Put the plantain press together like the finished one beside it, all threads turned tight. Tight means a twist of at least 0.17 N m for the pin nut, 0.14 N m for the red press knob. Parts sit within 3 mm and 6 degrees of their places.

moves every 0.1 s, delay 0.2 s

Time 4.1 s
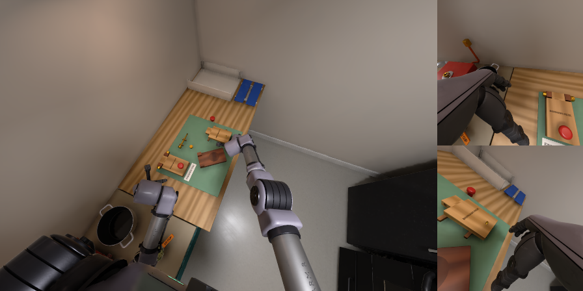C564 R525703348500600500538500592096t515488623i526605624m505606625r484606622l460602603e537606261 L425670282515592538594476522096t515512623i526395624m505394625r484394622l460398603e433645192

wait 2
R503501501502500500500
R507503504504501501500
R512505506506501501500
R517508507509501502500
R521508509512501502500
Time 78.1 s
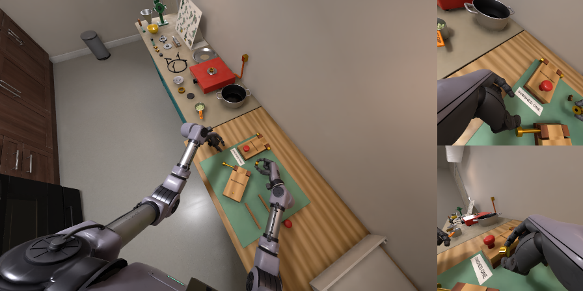C564 R554692310441561553551477583011t514527624i522560626m505544566r488542558l472539553e533653191 L503688333560562449481448416024t515480624i523427625m505456575r489460566l473463560e448646256

hold
R501499503
hold
hold
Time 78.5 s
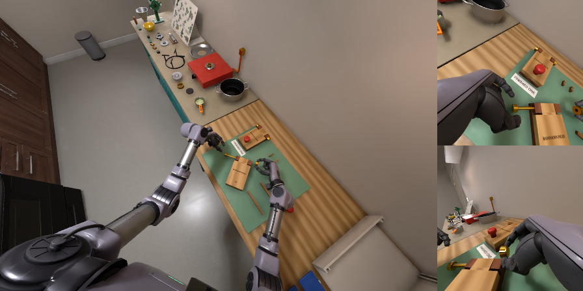C563 R557689318442561554552477582011t514527624i522560626m505544566r488542558l472539553e536650202 L506686341559562448481449416024t515480624i523427625m505456575r489460566l473463560e451643267

hold
Rt500506499m500500501r500500501l500499501
hold
hold
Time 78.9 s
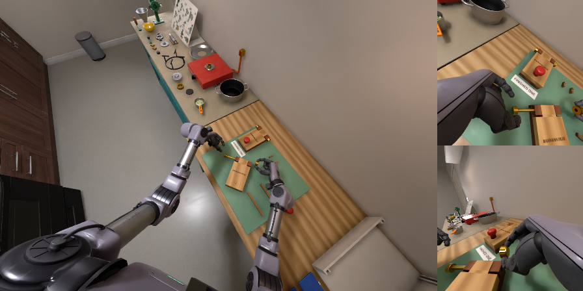C563 R557689318442561554552477582011t514527624i522560626m505544566r488542558l472539553e536650201 L506686341559562448481449416024t515480624i523427625m505456575r489460566l473463560e451643266

R500502500t501507499i500493498 L501504499
R499504500m500500499r500500499l500501499 L502510498
R499508501t501508498i499492497m500500498r500500498l500501498 L504519496
R498510501t502508498 L505525495
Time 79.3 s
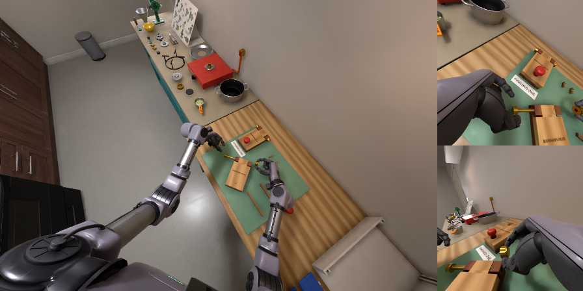C563 R557690318442561554552477582010t513527624i522560626m505544567r488542559l473538554e536650201 L506687341559562448481449416024t515480624i523427625m505456575r489460566l473463560e451643266

R499512501 L506529494
R498513500 L506528494
R498514500 L506522494
R498513501499501500500 L506515495
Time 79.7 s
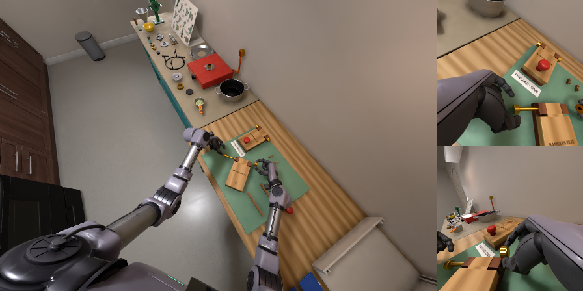C563 R556694318442561554552477582010t513527624i522560625m505544565r488542557l472539552e537650202 L508697339559561448480448417024t515480624i523427625m505456575r489460566l473463560e453643265

R498513501 L505509496
R498512502 L503505497
R497511501 L502502498
R497507501
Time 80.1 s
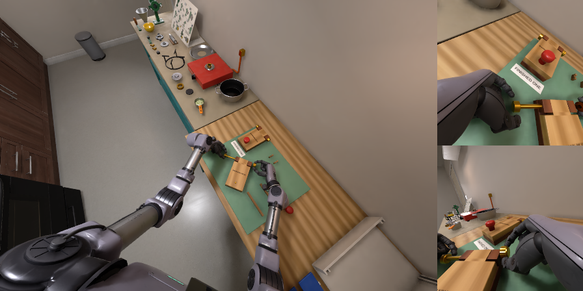C563 R555700318442561554553477582010t513527624i522560625m505544565r488542557l472539552e538650204 L510703337559562448481448417024t515480624i523427625m505456575r489460566l473463560e455644264

R497503501
R498501502
R499500501
hold
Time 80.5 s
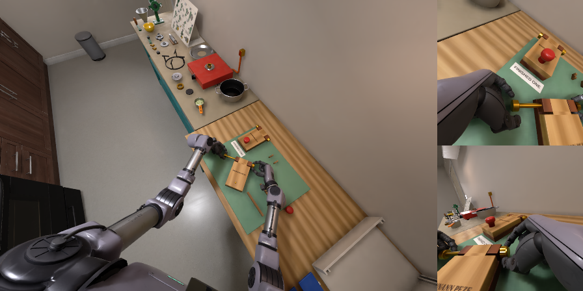C563 R554702319442561554553477582010t513527624i522560625m505544565r488542557l472539552e538650205 L510703337559562448481449416024t515480624i523427625m505456575r489460566l473463560e455644264

Lt500499500
Lt500496500i500504500
hold
Lt500496500
Lt500497500i500504500
Lt500497500
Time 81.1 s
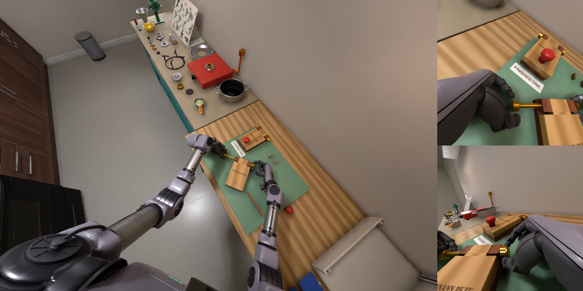C563 R554702319442561554553477582010t513527624i522560625m505544565r488542557l472539552e538650205 L510703337559562448481449416018t515476624i523430625m505456575r489460566l473463560e455644264

Li500503500
Lt500497500i500503500
Lt500497500i500503500
Lt500497500i500503500
Lt500497500i500504500
Lt500497500
Lt501496499i500504499m500500499r500500499l500500499
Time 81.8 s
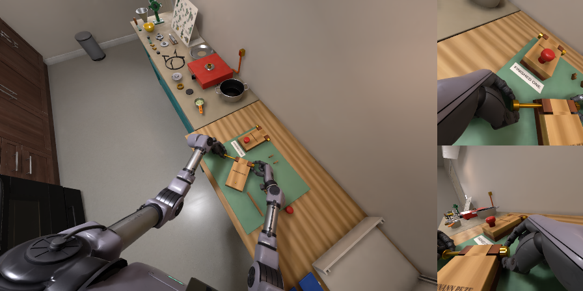C563 R554702319442561554553477582010t513527624i522560625m505544565r488542557l472539552e538650205 L510703337559562448481449416011t515472624i522436625m505456575r489460566l473463560e455644264

Lt501489497i499510496m500500497r500500497l500500497
Lt502484495i499515494
Lm500500497r500500497
Lt502484495i499515495m500500497r500500497l500500498
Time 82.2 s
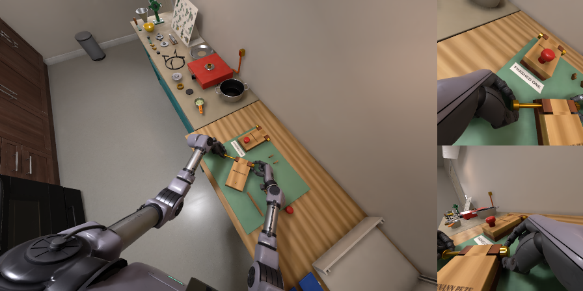C563 R554702319442561554553477582010t513527624i522560625m505544565r488542557l472539552e538650205 L511703337559562448481449416008t515470624i522438625m505456572r489460564l473463558e455644264

Lm500500497r500500497l500500498
Lm500500497r500500497l500500498
Lm500500497r500500497l500500498
Rt503508499m500501499r500501499 L502499500498500501500
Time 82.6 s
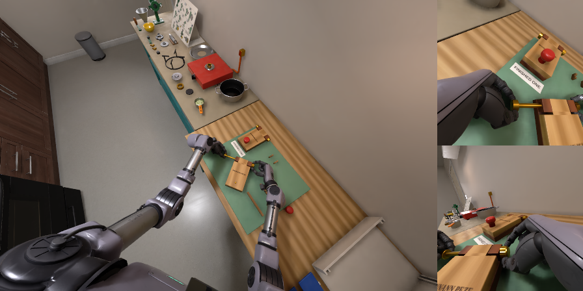C563 R554702319442561554553477582010t513527624i522560625m505544565r488542557l472539552e538650205 L511703337559562448481449416008t514470624i522437625m505456569r489460561l473463555e455644264

L504499500496500502500t503485496m500500497r500499497l500499498
R500500500 L506498499495500502500
L506499498495500502500m500500497l500499498
L506499499495500502500m500499498r500499499l500499498
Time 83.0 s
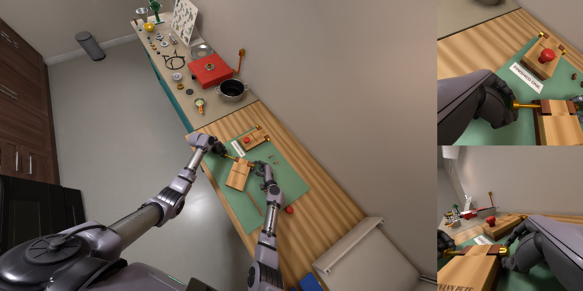C563 R554702319442561554553477582011t514527625i522560625m505545564r488543556l472539552e538650205 L512703336558561446482444419008t514470624i522437625m505456565r488459557l473462553e457643266

L506499499495500502500
L506500498496500502500
L506500498496500502500
L506500498495500502500m500500499r500499499l500499499
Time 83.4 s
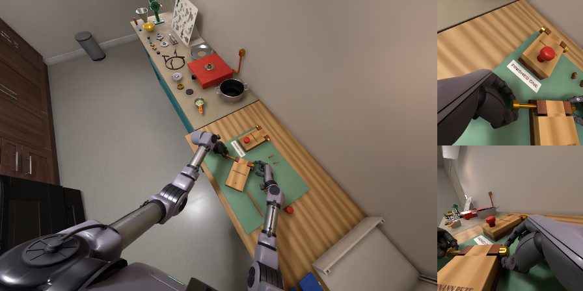C563 R554702319442561554553477582011t514527625i522560625m505545564r488543556l472539552e538650205 L514703336557558442484439423008t514470624i522437625m505455563r488458556l472461551e459641268

L505500499495500502500
L505500499495500502500
L505500498495501502500
L506500498495501502500
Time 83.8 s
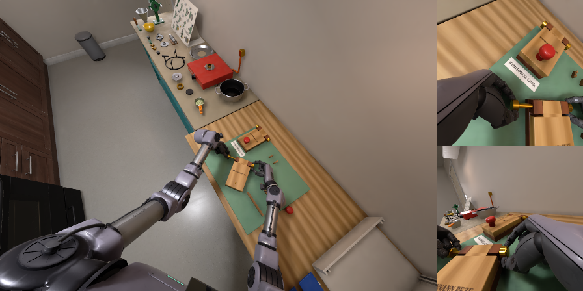C563 R554702319442561554553477582011t514527625i522560625m505545564r488543556l472539552e538650205 L516703335555556438486433427008t514470624i522437625m505455562r488457555l472460550e462639271

L506500498496500502500
L506500498496500502500
L506500498495500502500
L506500498495500502500
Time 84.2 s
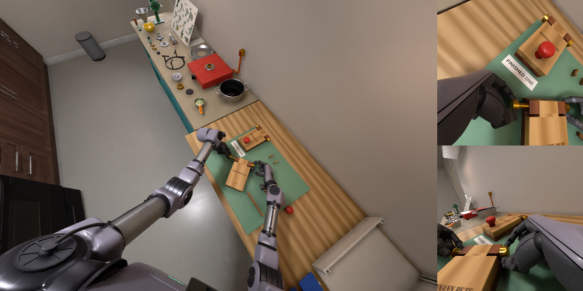C563 R554702319442561554553477582011t514527625i522560625m505545564r488543556l472539552e538650205 L518703334553554434488428431008t514470624i522437625m505455562r488457555l472460550e465636274

L500500500501500500500
R500500500t502510498i499492498l500501499
Rm500500499
hold
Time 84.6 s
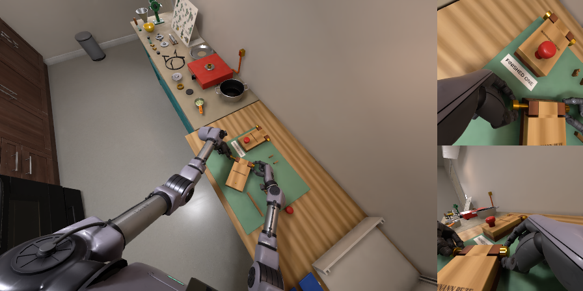C563 R554702319442561554552477582011t513527625i522560625m505545564r488543556l472540552e538650204 L518703334553553434488427432008t514470624i522437625m505455562r488457555l472460550e465636274

Ri499491497r500500499
hold
Rt502508498i499492497
L501500500499500500500
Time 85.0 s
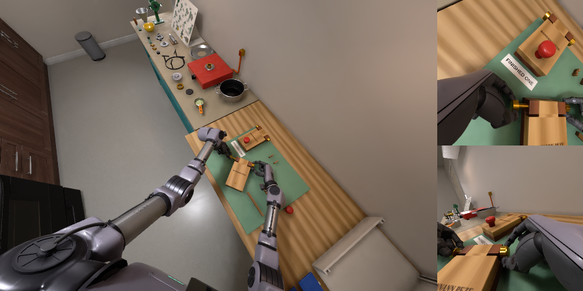C563 R554702319442561554553477582010t513528625i522560626m505545563r488543556l472540551e538650205 L519703334553553434488427432008t514470624i522437625m505455562r488457555l472460550e465636274

hold
L502500500498500500500
hold
L501501500499500501500
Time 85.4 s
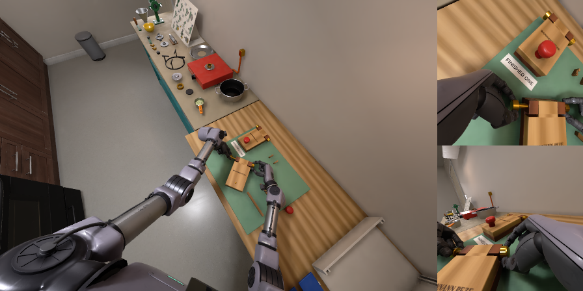C563 R554702319442561554553477582010t513527624i522560625m505545563r488543556l472540551e538650205 L519703334553552433488426433008t514470624i522437625m505455562r488457555l472460550e465635275

L500502499499500501500
L501501498498500501500
Lt505484495
L501500497
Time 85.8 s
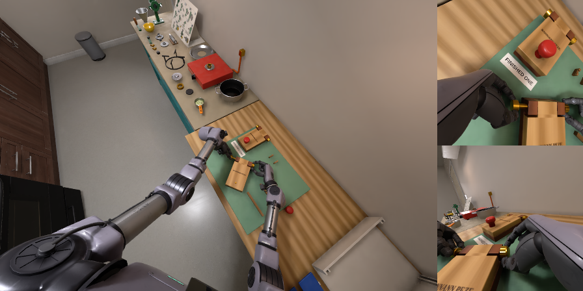C563 R554702319442561554553477582011t513527624i522560625m505545563r488543556l472540551e538650205 L519703334552552432489425435008t514470624i522438625m505455562r488457555l472460550e466634276

L501499498499500501500
L502499499498500501500
L503499500t503485495
L502500501499500500500
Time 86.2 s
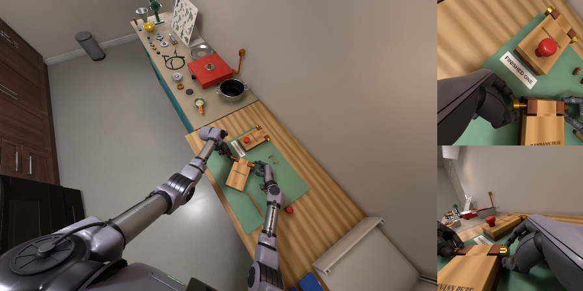C563 R554702319442561554553477582010t513527624i522560625m505545563r488543556l472540551e538650205 L520702333552551431490424436008t516470624i522437625m505455562r488457555l472460550e467634276

L501500502499500500500
L501500502498500501500
L502501500
L503501499499500501500
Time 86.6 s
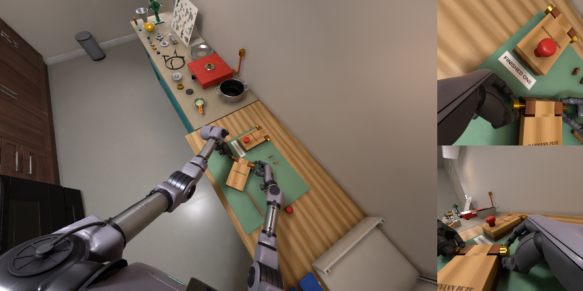C563 R554702319442561554553477582010t513527624i522560625m505545563r488543556l472540551e538650205 L520703333551550430490422438008t516470624i522437625m505455562r488457555l472460550e468632278

L503502498499500500500
L502501498499500500500
L501500497498500501500
hold
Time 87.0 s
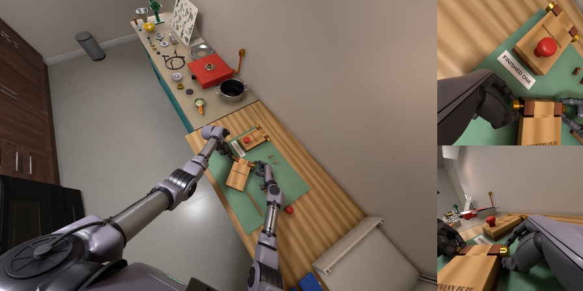C563 R554702319442561554553477582010t513527624i522560625m505545563r488543556l472540551e538650205 L521703333551549429491421439009t515470624i522438625m505455562r488457555l472460550e468631279

L501499499
L501499500499500500500
L502499500498500500500
Rt503510498i499492498m500500501r500500501
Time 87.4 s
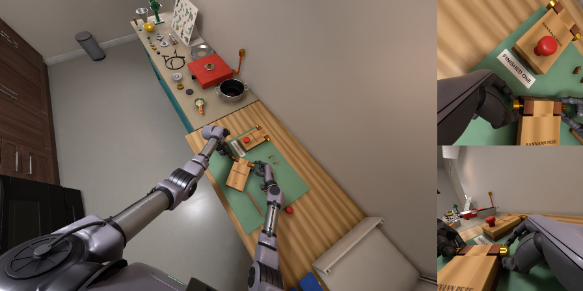C563 R554702319442561554553477582010t513527624i522560625m505545563r488543556l472540551e538650205 L521703332550548428492420440008t515470624i522438625m505455562r488457555l472460550e469630280

Rt503511497i499490497 L501500501
Rt503509498i499492498
hold
Rt502508498
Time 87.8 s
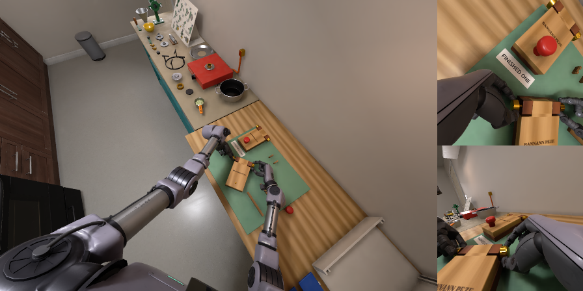C563 R554702319442561554553477582010t513528624i522560626m505545564r488543556l472540551e538650205 L522703332550547428492419442008t516470624i522438625m505455562r488457555l472460550e469629281

Ri499491497 L500500500
Lt502485495
hold
R499499501
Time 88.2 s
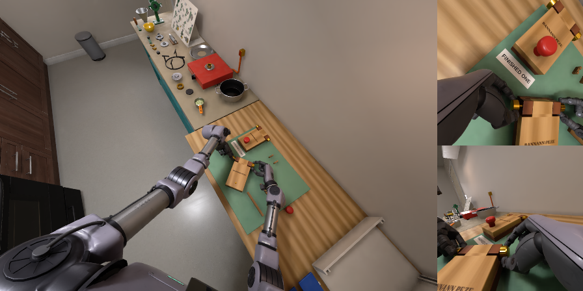C563 R554702319442561554553477582010t514528624i522560626m505545564r488543556l472540551e538650205 L522703332550547428492419442008t515470624i522438625m505455562r488457555l472460550e469629281

R498500502
R498501502
R498501501t502510498i499490497
R498501500t503512497i499489496m500500499
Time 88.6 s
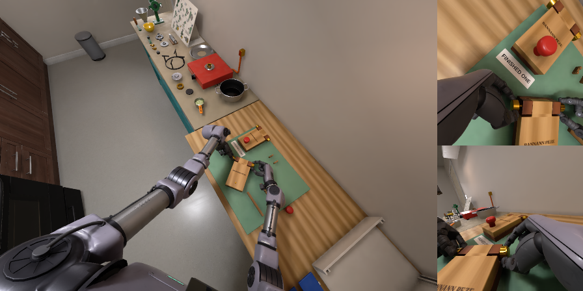C563 R554702319442561554553477582010t513527624i522560626m505545564r488543556l472540551e538650205 L522703332550547428492419441008t515470624i522438625m505455562r488457555l472460550e469629281

R497501499t503514496i499487495
R497500499t503515496i499485494r500500499
R497499499t504517496i499484494 L499500500
Rt504517495i499483493
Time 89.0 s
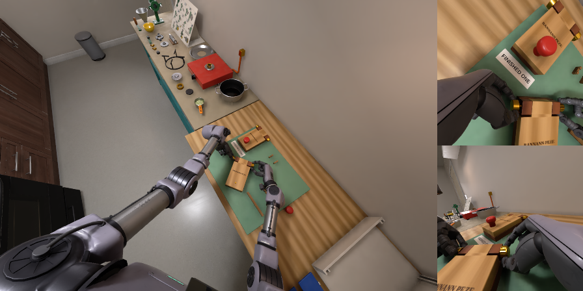C563 R553702319442561554553477582010t513528624i522560626m505545563r488543556l472540551e537650205 L522703332551547428492419441008t515470623i522438625m505455562r488457555l472460550e469629281

R498499500
R499499501
R499500501
R498501501
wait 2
